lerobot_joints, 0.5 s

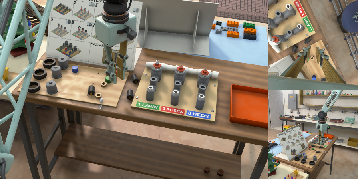R joints 27 45 104 -1 30 125, 719 -357 909, 1 -1 -100, -48 88 -2, 26. Torso joints 177. Base. Camera -273 -190 1662, 75 -18 -63, -21 -98 3
{"j1.pos": 27.2, "j2.pos": 45.4, "j3.pos": 104.1, "j4.pos": -0.8, "j5.pos": 29.7, "j6.pos": 124.8, "grip.pos": 15, "t1.pos": 177.1, "forward.pos": 0.0, "left.pos": 0.0, "turn_left.pos": 0.0}

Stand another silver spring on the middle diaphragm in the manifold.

{"j1.pos": 23.7, "j2.pos": 45.8, "j3.pos": 110.7, "j4.pos": -0.6, "j5.pos": 23.6, "j6.pos": 142.0, "grip.pos": 15, "t1.pos": 177.0, "forward.pos": 0.1, "left.pos": 0.2, "turn_left.pos": 0.0}
